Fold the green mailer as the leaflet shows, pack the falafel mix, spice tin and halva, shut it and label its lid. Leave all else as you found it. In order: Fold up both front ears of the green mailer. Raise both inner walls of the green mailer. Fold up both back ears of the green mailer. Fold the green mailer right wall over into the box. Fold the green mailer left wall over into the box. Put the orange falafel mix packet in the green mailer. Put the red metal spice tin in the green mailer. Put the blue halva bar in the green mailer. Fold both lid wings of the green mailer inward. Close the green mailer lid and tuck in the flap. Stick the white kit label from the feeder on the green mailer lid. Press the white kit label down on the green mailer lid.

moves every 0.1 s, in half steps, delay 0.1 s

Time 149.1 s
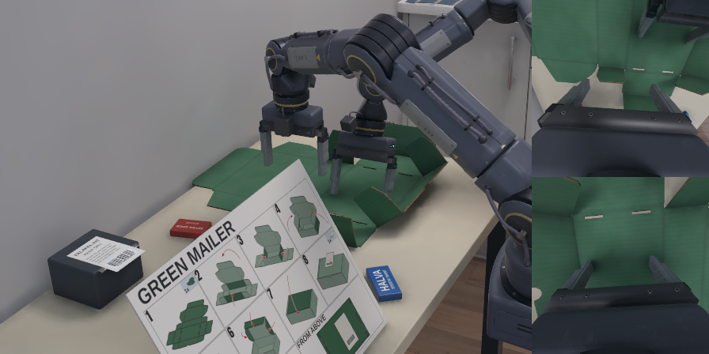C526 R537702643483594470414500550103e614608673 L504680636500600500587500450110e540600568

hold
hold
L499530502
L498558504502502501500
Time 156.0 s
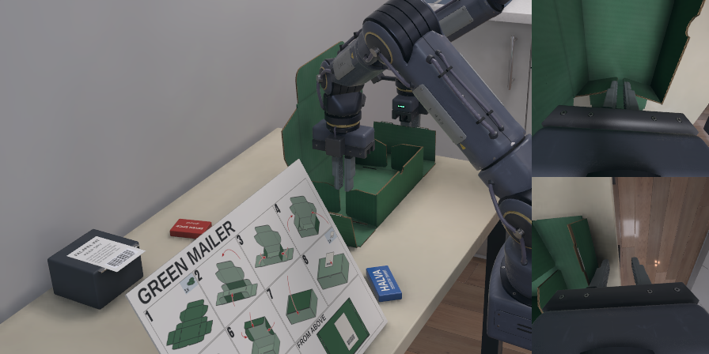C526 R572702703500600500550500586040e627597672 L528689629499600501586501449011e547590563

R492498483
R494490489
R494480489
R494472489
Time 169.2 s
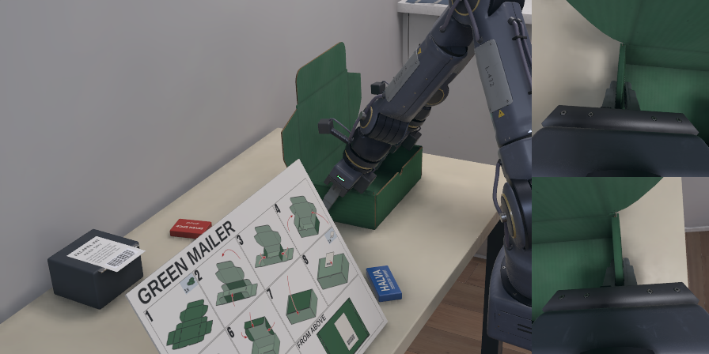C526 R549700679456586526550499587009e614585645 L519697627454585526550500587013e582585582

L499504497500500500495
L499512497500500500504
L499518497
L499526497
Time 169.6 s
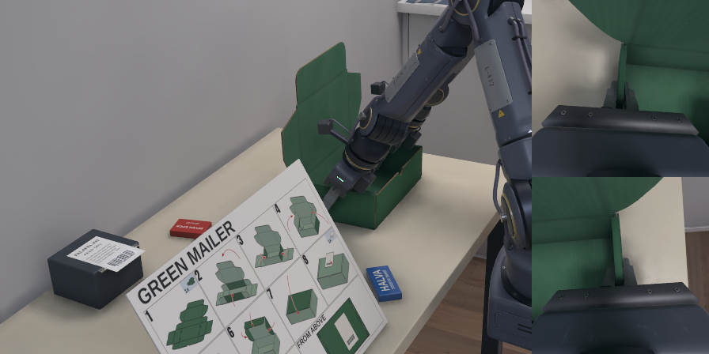C526 R549700679456586526550499587009e614585645 L519697627454584527550500587010e582585582

L499532497
L499534497
L499536497
L499538497
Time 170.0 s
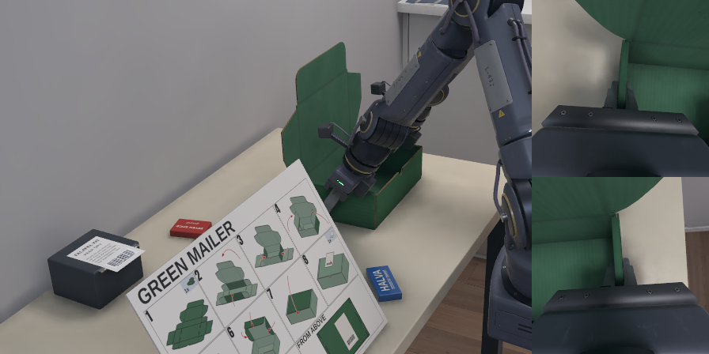C526 R549700679456586526550499587009e614585645 L519699627454585526550500587009e582586584

L496536498
L496536500
L496538500
hold
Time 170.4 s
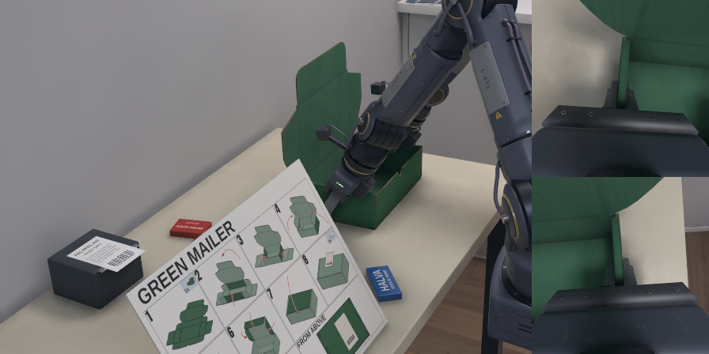C526 R549700679456586526550499587009e614585645 L519700626456586525550500587010e579586583

L496538500
L494540499
hold
hold
R499514502 L497522501
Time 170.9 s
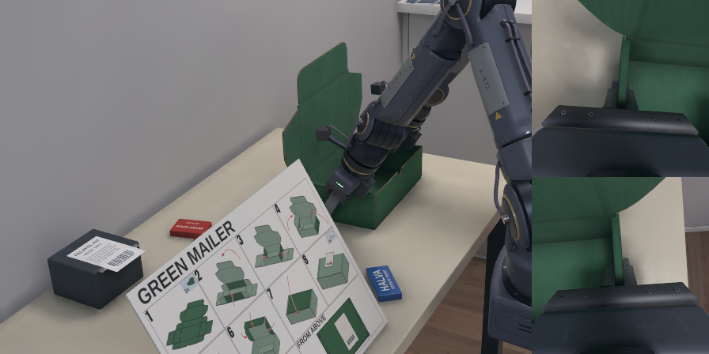C526 R549700679456586526550499587009e614585645 L519701626457586525550500587009e578586583

R499508502502500505525 L499506502501500507525
R500504500 L500500500503500508500
R502500501 L500496500
hold
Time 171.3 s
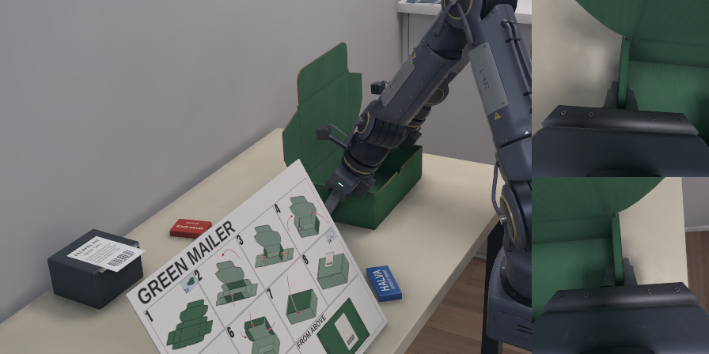C526 R549700679456586526550500587023e615584645 L519700626456586525550500587010e580586582

R504496500 L504492500
R515460491 L515460491
R526422485503498503500 L524424485501500503540
R531406483502494501500 L523410473501496503540
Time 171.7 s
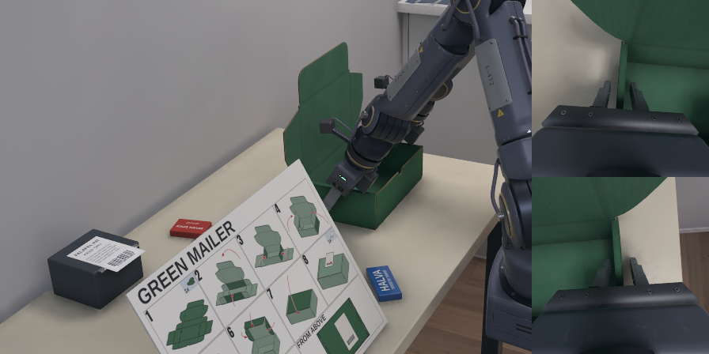C526 R551694678455585526550500587034e618582643 L521694626454585526550500587041e583583581

R532422488501490498500 L512420468500492500530
R523454497502480495497 L489448460501480498500
R515478500502468490500 L469474451502470496500
R513490501503464488500 L458488446500464496500
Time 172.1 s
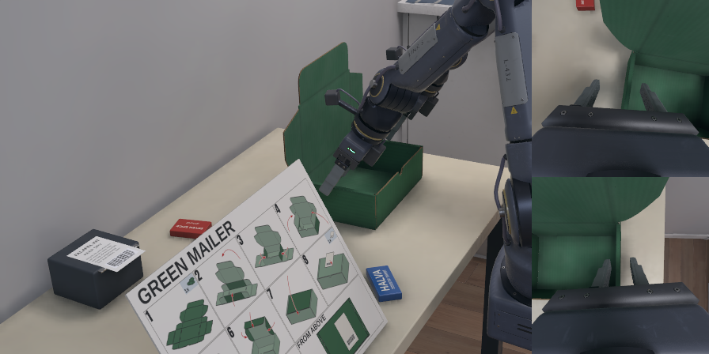C526 R557680676454586522539497592034e637576646 L521679618452585522540499591076e588574566

R515490500502464490500 L455494445500464496500
R517492501502462490500 L453502444502464496500
R518492504502462490500 L448508444502462496500
R516494503503464488500 L447512448502464496500
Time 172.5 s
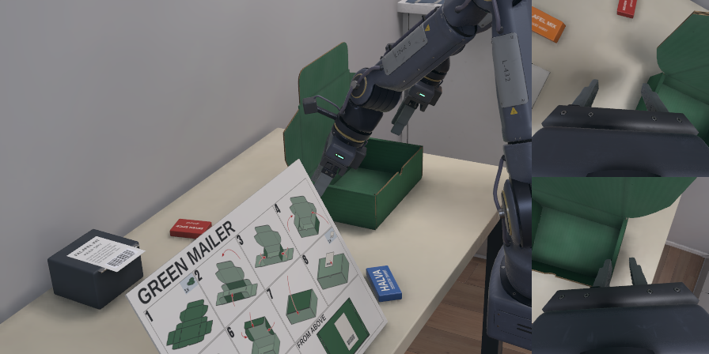C526 R560678677457589511512493599031e646578655 L511679606451587509514498599078e586574566

R516494503503464488500 L447512448502464496500
R518494504503462488500 L446514445500464496500
R517494505503462488500 L447514448500464496500
R517494505503462488500 L447514448502464496500
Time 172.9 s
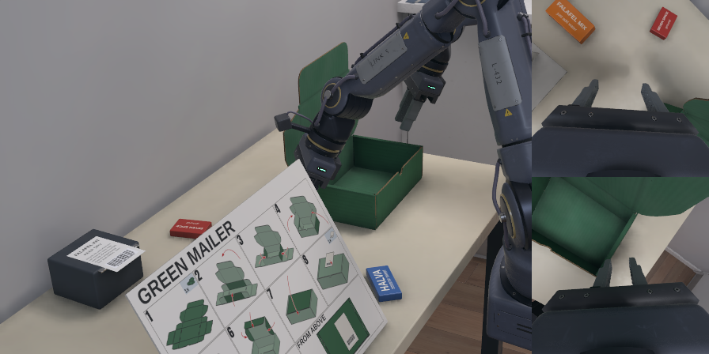C526 R564677678463593502484491598031e650580659 L499682595453588496487498599078e580577569

R517494505502464490500 L448514449502464496500
R517492505502464490500 L447514446502464496500
R516494507503464488500 L450514449502464496500
R517494505503462488500 L448512449502464496500
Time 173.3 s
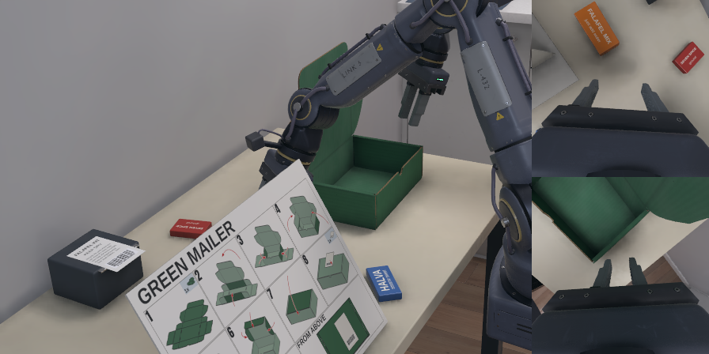C526 R567675680471596495458492590031e651582662 L488685585459590485461497592078e571582573

R515494505503464488500 L448514449500466496500
R516492503503464488500 L450514449502464496500
R519492502503464488500 L450514449502464496500
R519492502502464490500 L450512449502466496500
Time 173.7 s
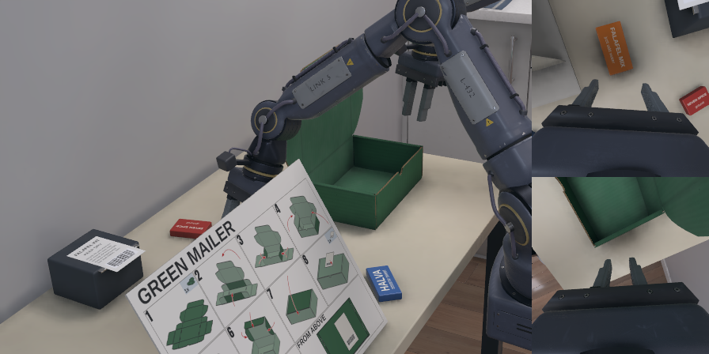C526 R571674681482598490434495575031e650584665 L477688574467591476437498578078e560588575

R519492502502464490500 L451512448502464496500
R519492502503464488500 L455512445502464496500
R515492500502466490500 L462510448502468496500
R511494500502478495500 L477506463501480498500
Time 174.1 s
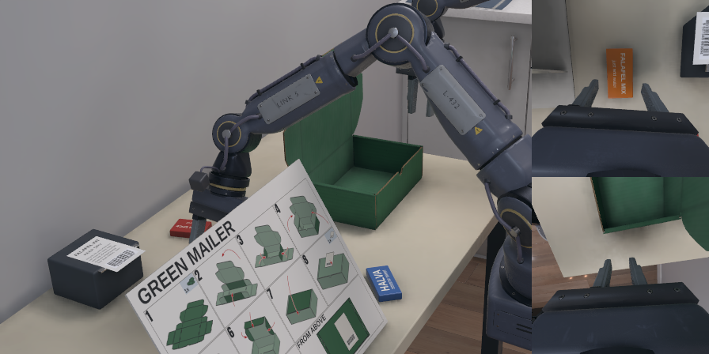C526 R575673682492599488416500555031e649585666 L466691563477592469419500559078e549596574

R504498500501492498500 L492500488500492500500
hold
hold
L500530496
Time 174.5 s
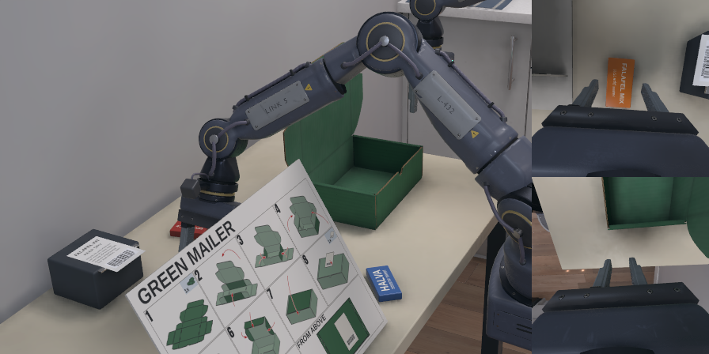C526 R575672682495599488413501549031e648586666 L464691560480593468416500554078e545599573

L498556495
L500556496
L501534498502500501500
L501514498
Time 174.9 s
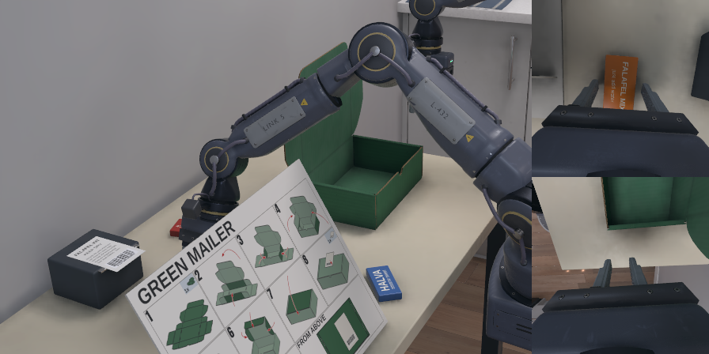C526 R575672682495599488413501549031e648586666 L464701560480593468416501554078e542603575

L503504499
hold
L500498500500500500476
hold
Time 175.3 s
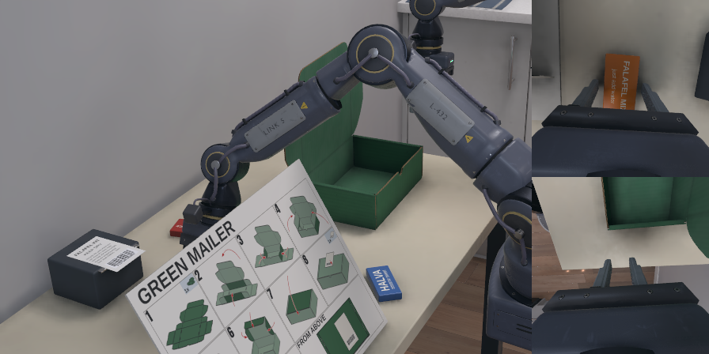C526 R575672682495599488413501549031e648586666 L464702560480593468416500554078e541604575

hold
hold
hold
hold
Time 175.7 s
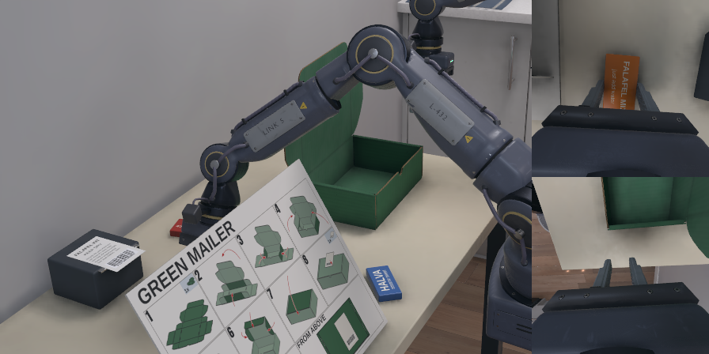C526 R575672682495599488413501549031e648586666 L464702560480593468416500554057e541604575

hold
L503500499500500500496
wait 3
L507456503503506499500
L516414509505514498500
L527398518508522497500
L537402525509530495500
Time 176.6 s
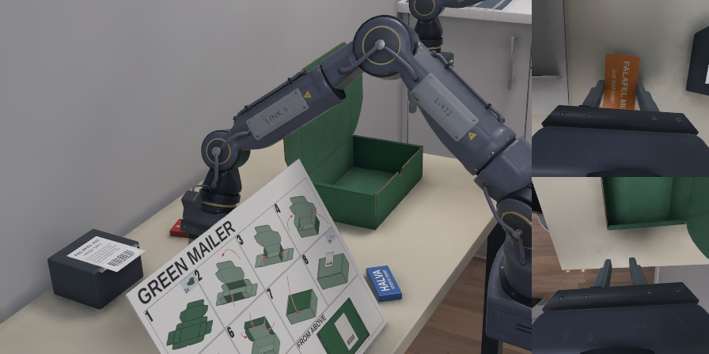C526 R575672682495599488413501549031e648586666 L465693561479593471418500558057e545598572

L542408529511534496500
L546410529511536496500
L553414532509536495500
L561418536508536497500
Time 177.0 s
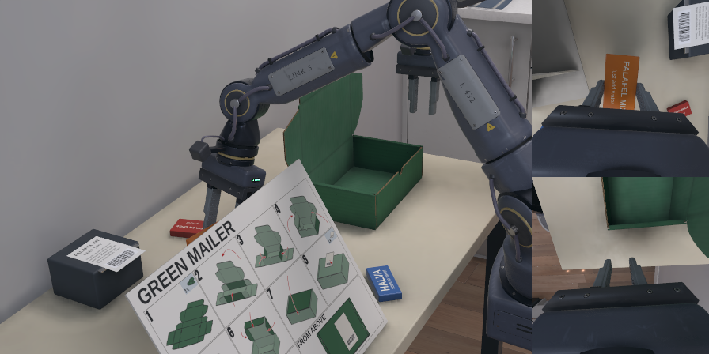C526 R575672682495599488413501549031e648586666 L474673567476596483435497576057e556583561

L570428535509536500500
L579440535507536503500
L586456534506534507500
L589474535507534510500
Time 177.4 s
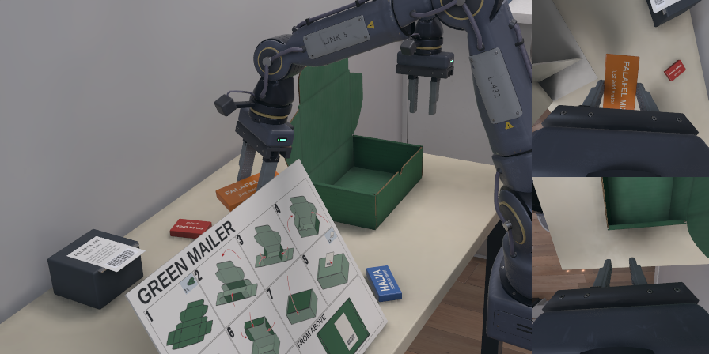C526 R575672682495599488413501549031e648586667 L488658575473596496458492590057e570572546

L594494535507534514500
L594512531505530518500
L589530531506530520500
L583542535505530522500
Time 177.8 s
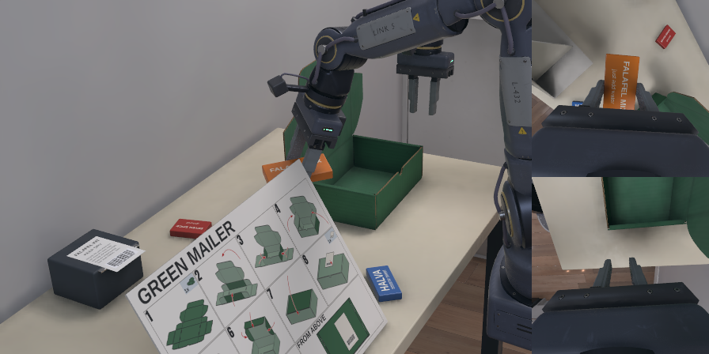C526 R575672682495599488413501549031e648586667 L510657583462592509485484598057e582568526

L574550541502530521500
L567554552498530519500
L555552564494532513500
L547548578492534508500
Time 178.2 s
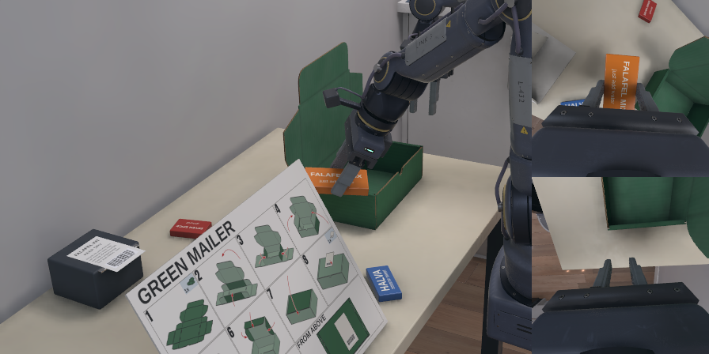C526 R575672682495599488413501549031e648586667 L525668593452586519510483598057e588567535

L535540588488534501500
L526530595485532495500
L519518600483530488500
L515510599481528483500
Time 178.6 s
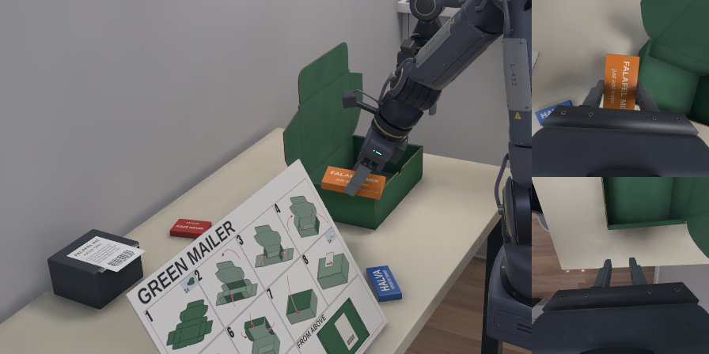C526 R575672682495599488413501549031e648586667 L531676610456587522531492595057e587569550

L514504602480526480500
L511502593484524482500
L509500559490516489500
hold
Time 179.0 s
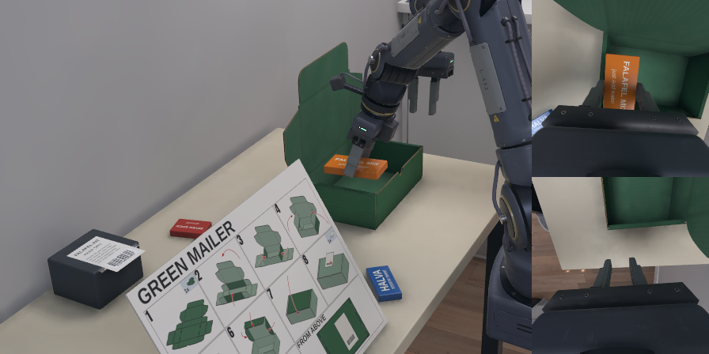C526 R575672682495599488413501549031e648586666 L534678632472595516548499588057e575576563

hold
hold
L499498497
hold
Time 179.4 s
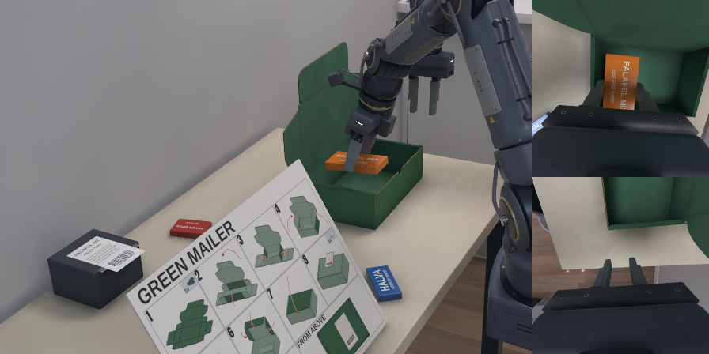C526 R575672682495599488413501549031e648586666 L535678634474595515551500586057e574577565

L497498497
L497498497
hold
hold
L501538498
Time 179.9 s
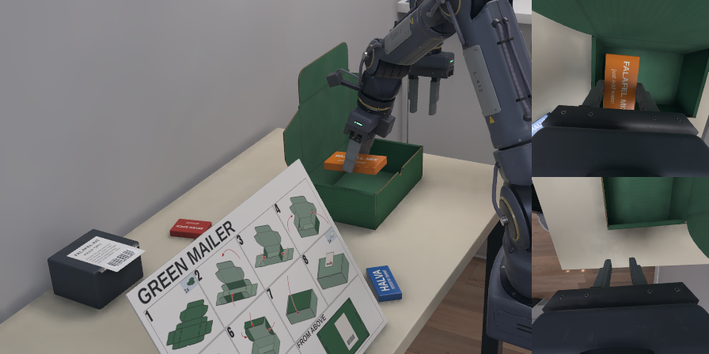C526 R575672682495599488413501549031e648586667 L534678634474595515551500586057e574577565

L498578499502498501500
L498596499
L501588498
L502566496
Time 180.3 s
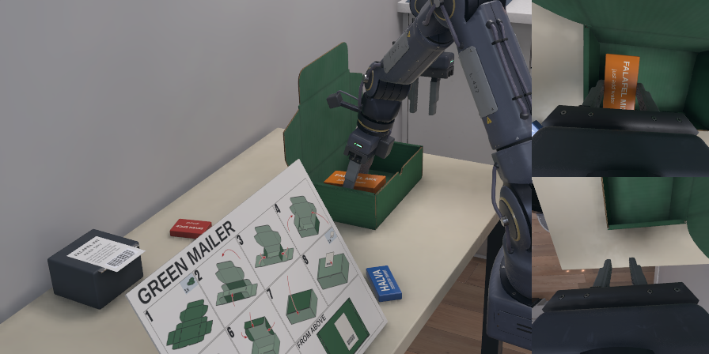C526 R575672682495599488413501549031e648586667 L534694635473595515550500587057e572583576

L502538496500500500510
L501516498500500500507
hold
hold
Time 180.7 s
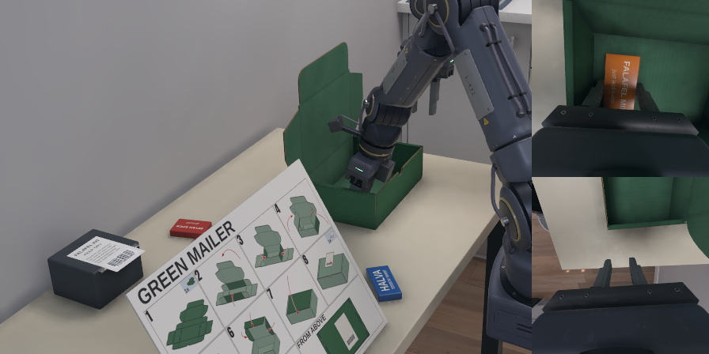C526 R575672682495599488413501549031e648586666 L534701634473595515550500587066e572586580

hold
hold
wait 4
L502498496
L503498497
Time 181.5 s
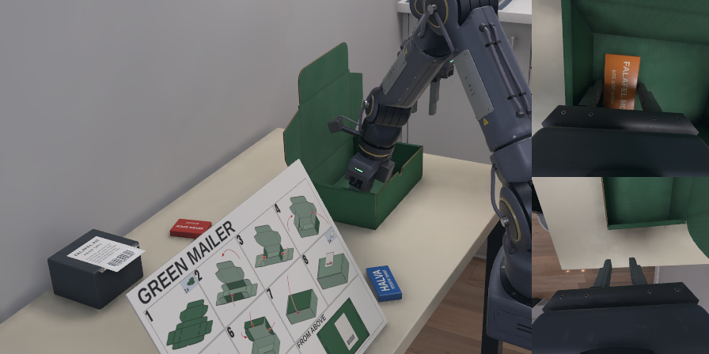C526 R575672682495599488413501549031e648586666 L534701634473595515550500587064e572586579

hold
hold
hold
L499454497
L498408495500502500508
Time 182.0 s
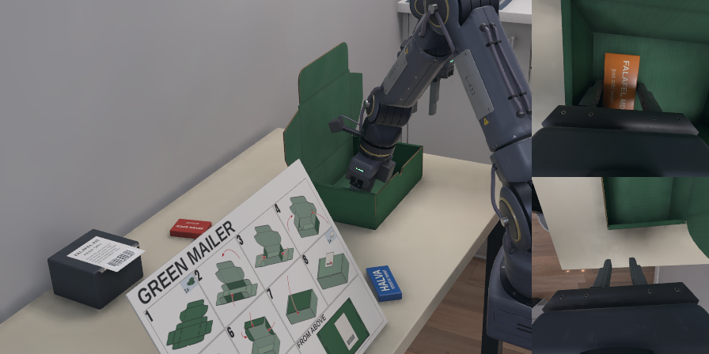C526 R575672682495599488413501549031e648586666 L534701634473595515550500587064e572586579

L490394487502500501500
L476406474501498503500
L452438450501496503500
L432470431500494504500
